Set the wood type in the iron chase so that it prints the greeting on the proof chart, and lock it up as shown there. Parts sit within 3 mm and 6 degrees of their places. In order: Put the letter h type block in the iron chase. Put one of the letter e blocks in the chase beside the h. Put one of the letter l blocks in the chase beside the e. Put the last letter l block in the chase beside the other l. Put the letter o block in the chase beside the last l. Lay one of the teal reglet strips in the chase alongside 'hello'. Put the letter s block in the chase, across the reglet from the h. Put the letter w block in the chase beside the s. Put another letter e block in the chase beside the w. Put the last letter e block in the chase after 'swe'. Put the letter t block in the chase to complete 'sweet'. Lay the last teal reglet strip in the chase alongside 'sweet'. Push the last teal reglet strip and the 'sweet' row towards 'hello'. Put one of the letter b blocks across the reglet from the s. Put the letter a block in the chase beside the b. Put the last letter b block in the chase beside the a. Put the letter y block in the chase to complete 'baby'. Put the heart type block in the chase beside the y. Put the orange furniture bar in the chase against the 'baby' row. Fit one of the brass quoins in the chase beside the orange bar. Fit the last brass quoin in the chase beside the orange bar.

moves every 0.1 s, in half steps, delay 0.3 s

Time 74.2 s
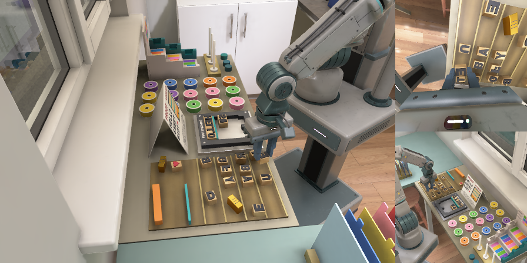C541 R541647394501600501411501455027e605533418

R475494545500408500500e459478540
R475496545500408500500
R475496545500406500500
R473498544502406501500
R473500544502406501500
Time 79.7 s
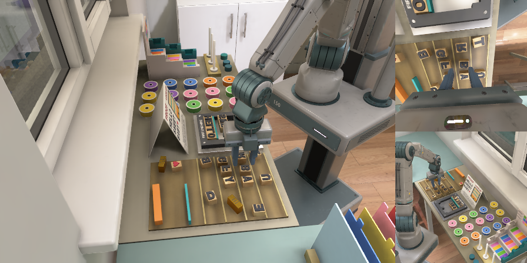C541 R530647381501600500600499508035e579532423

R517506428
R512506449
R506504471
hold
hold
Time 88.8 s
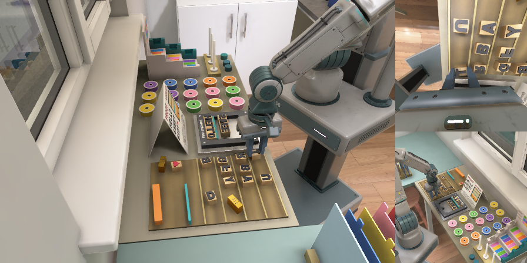C541 R540655403502600501403502475027e603538412

R497462503500486500500
R492470506500470500500
R487482511500450500500e485482523
R484490514500432500500
R480494517500420500500
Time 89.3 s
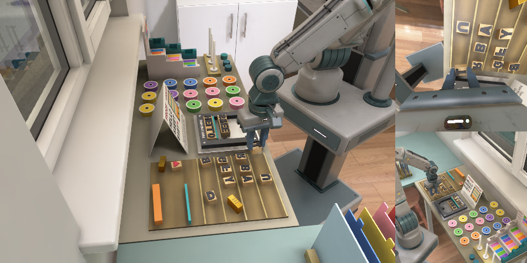C541 R539648404502600501406502465027e604533418

R480496519500412500500
R480496519500410500500
R480496519500408500500
R480498519500408500500e467486528
R478498519500410500500e470490525
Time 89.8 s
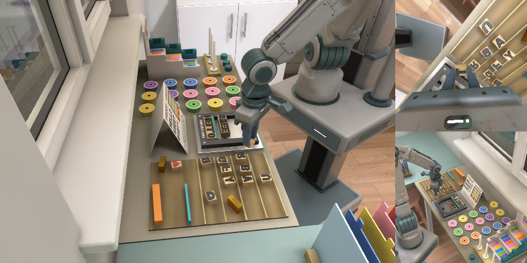C541 R534646408501600500453501412027e595528426

R480498517500410500500e470490525
R480498519500408500500e469492527
R480500519500408500500
R480500519500408500500
R480500519500410500500
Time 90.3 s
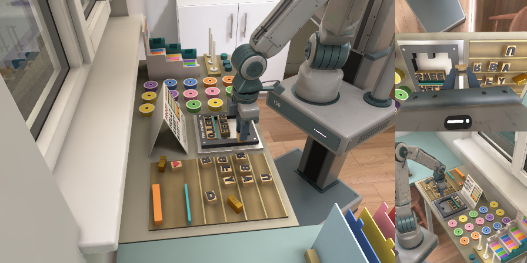C541 R529645412501600500526500403027e588525432

R480500519500410500500
R480502519500408500500
R480502517500414500500
R481502515499422502500e484500512
R486502513499438502500
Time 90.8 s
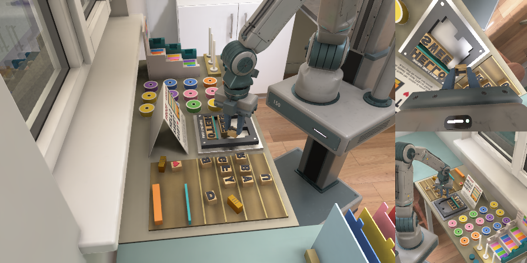C541 R524645417501600500589499454027e581524439

R491502508502458501500
R495500505500478500500
R498500501500492500500
hold
hold
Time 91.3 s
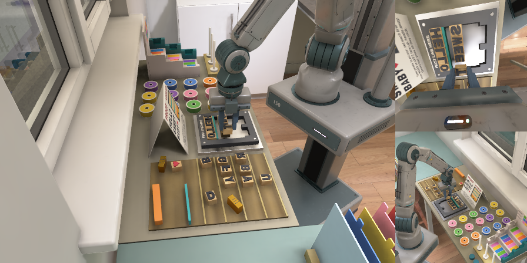C541 R520646420501600500600499510027e576523443

hold
hold
R502514501
R502524501
R499520502
R499510502
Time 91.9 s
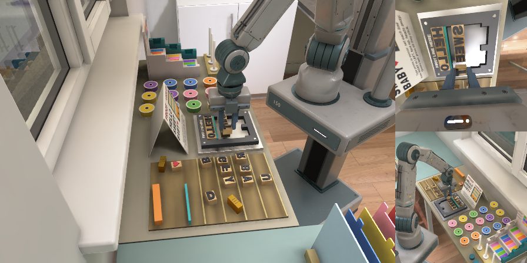C541 R520646420500600500599500510027e575524442

R501512502
R499520502
R499522502
R500516500
R502508501
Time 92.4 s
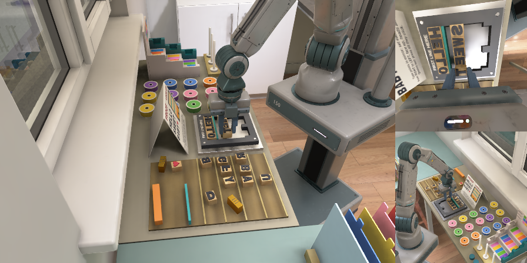C541 R520650421500600500600500510027e574525441

hold
hold
hold
R498500499500498500510
R498498499500498500504
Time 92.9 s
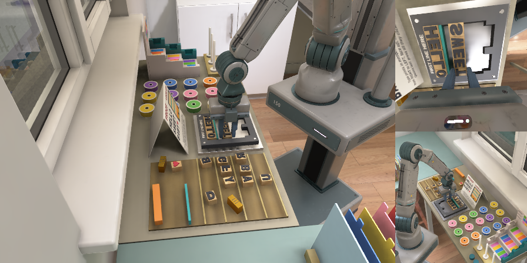C541 R520654421501600500600499510027e572526439

R500498500500500500500
hold
R500496500
R500490500
R497482495
R494474486
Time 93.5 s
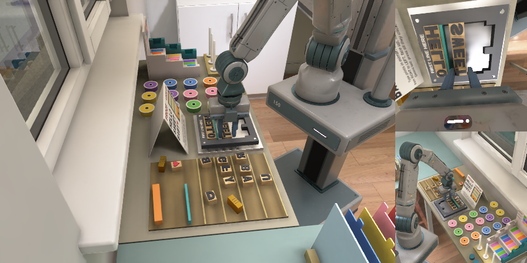C541 R520653421501600500599499510031e572526439

R484474468
R474482447
R467492428500498500484
R460496414
R456496408e479538442
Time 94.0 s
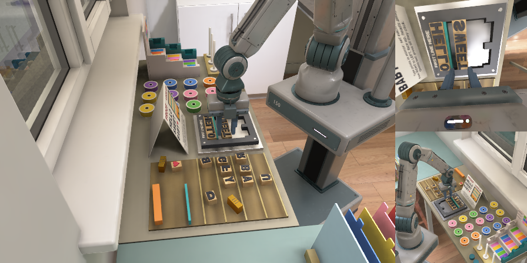C541 R519649418500600500599500510031e573525440

R454498406
R455500404
R454502406500498500500
R454502406
R456504406
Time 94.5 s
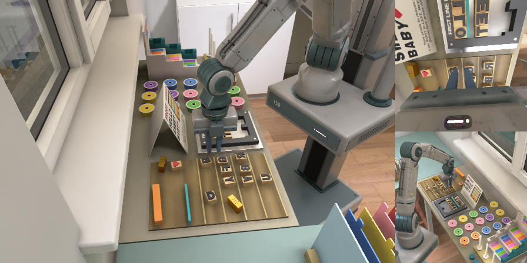C541 R507647393501600500599499511015e567536424

R459504411
R462506421
R470506437
R481506459e488536476
R490504478498498501500
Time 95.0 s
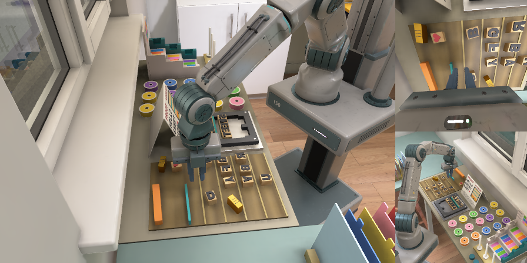C541 R496648371501600501599499512015e560548414

R496502491
hold
R499500502500500500500
hold
R500510500
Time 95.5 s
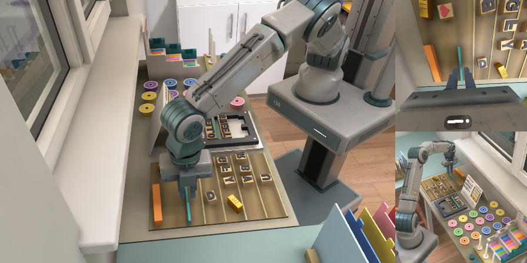C541 R492649361501600500599499513015e557556409

R498528499
R498538501
R499536502
R500524500
hold
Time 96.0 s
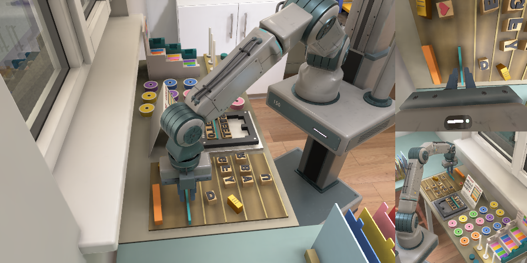C541 R491654361501600500599499513015e556559408

R500504500
R499500502500502500500
R500500500500502500485
hold
R500498500
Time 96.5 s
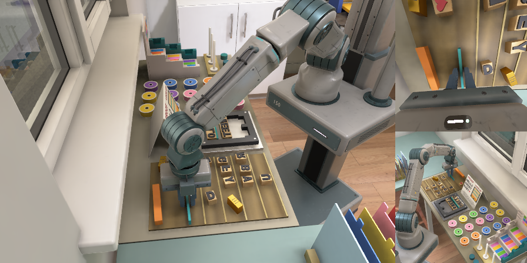C541 R492657361501600500599499512015e555560407

hold
R499490502
R500474500
R503462505
R508460515
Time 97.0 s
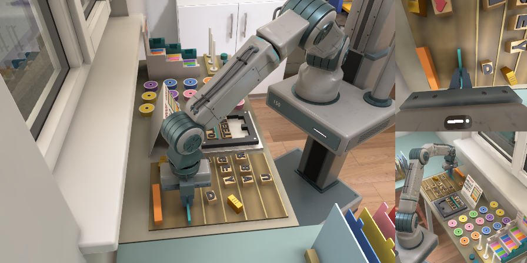C541 R491656361501600500599499512005e555560407

R515468534
R526480555
R535488574
R544492587e536440542
R548492595e537440546
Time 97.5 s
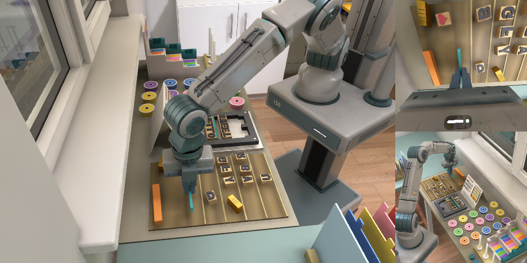C541 R494649366501600500599499512005e558554411

R549494597e534444549
R547496597501502498500
R547498597
R547498597
R547498597502502501500
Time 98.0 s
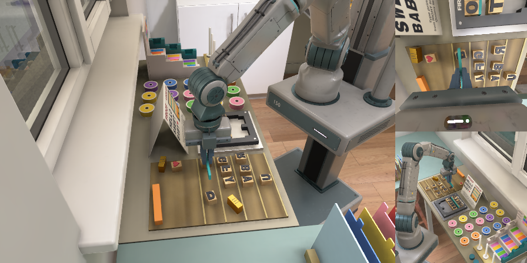C541 R506647390501600500599500512005e566538422

R547500597
R547502597
R544502592
R541502582
R532504563
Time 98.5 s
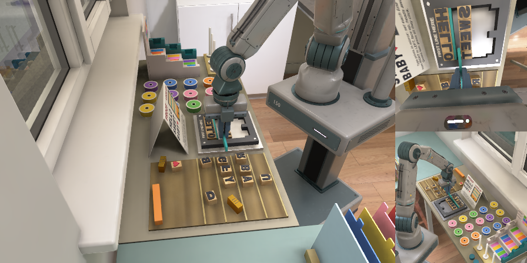C541 R519647417500600500599500511005e575524441

R521504541
R510504522
R504502509
hold
hold
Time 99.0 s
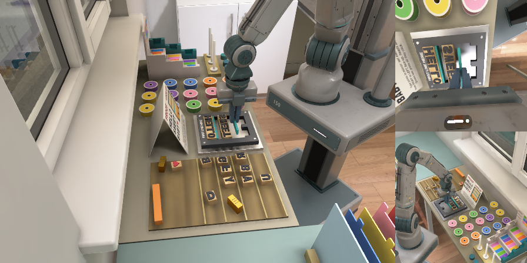C541 R527648432501600500599499511005e578521450

hold
R500510500496500499500
R499520502494500500500
R499520502494500500500
R499512502
R499508502498500499500e496504493
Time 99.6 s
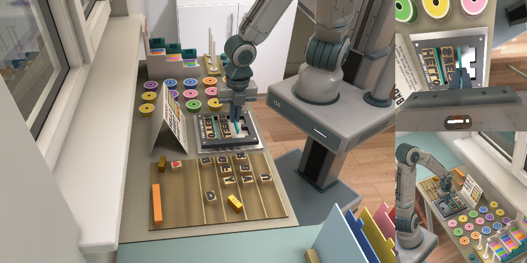C541 R527649432501600499599499511005e576521449

R499506504e498502491
R499510502502500501500
R500516500506500502500
R500520500506500500500
R500516500504500499500
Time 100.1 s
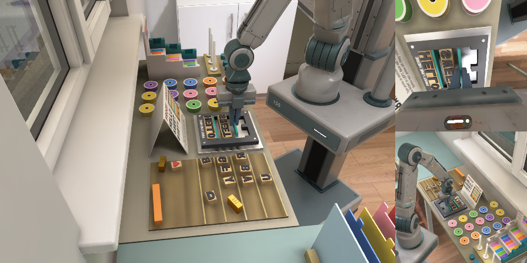C541 R527652433501600496599499511005e575522448

hold
hold
hold
R500500500500500500510
R500500500500500500505
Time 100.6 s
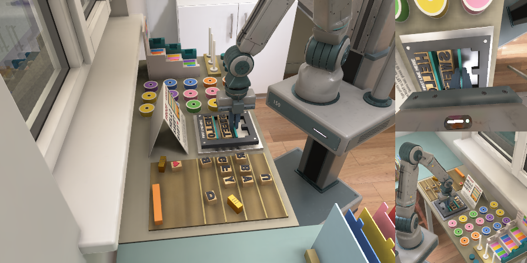C541 R527656433501600500599499511005e573524444

R500498500
hold
R500494500
R500486500
R503480505
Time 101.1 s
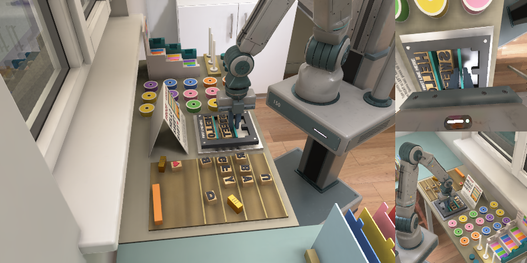C541 R527655433501600500599499511009e573524445

R508484515
R512492522500500500491
R516500525
R513510520
R507524510
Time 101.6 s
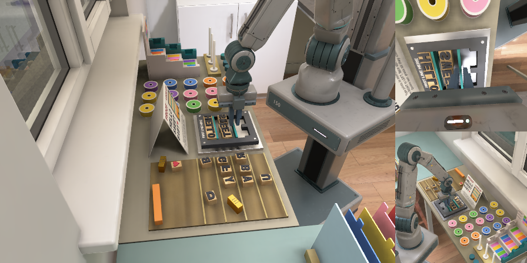C541 R528652435501600500599499511009e576521448

R496526501
R486518498
R481506494
R481502488
R481500480
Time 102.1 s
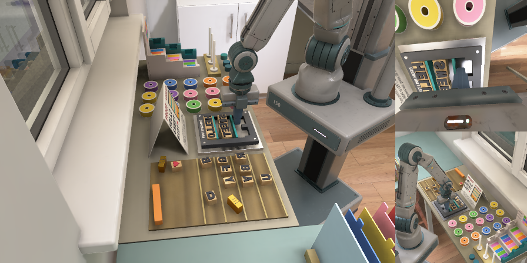C541 R529656438501600500599499511000e573523447

R483500472
R486500475
R490498485
R493498496
hold
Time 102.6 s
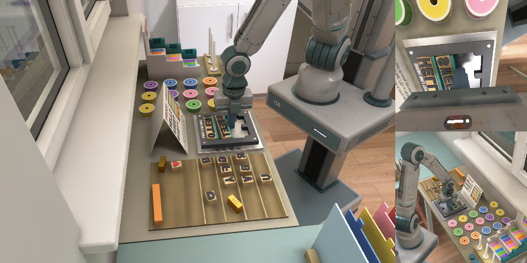C541 R524657434501600500599499511000e571524444

hold
R501498502
R504494501
R502484501
R501474498
R501466490
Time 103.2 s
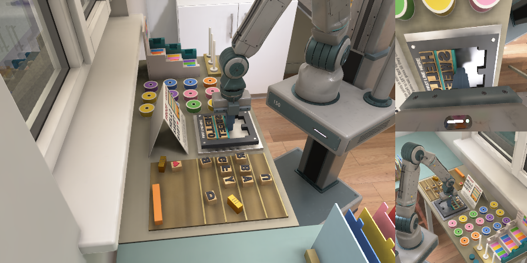C541 R523656432501600500599499511000e570525443

R505468476500502500500
R507476452
R512486429500502500535
R514492408500504500500
R517496399500506500500e516516451
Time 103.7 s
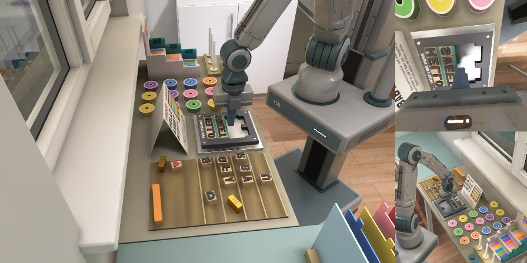C541 R524650430501600500600499510000e575522446

R518498395500506500500
R518500395500504500500
R515504404500504500500
R513506418
R510506443498502499500
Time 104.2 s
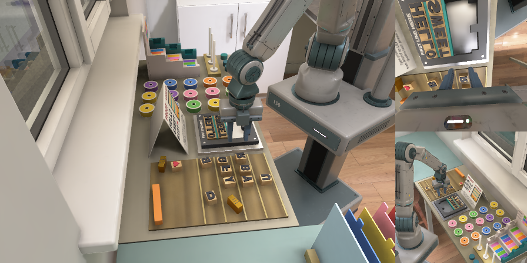C541 R528648407500600500600500506035e580525436

R506506464498502499500
R501504484
hold
hold
hold
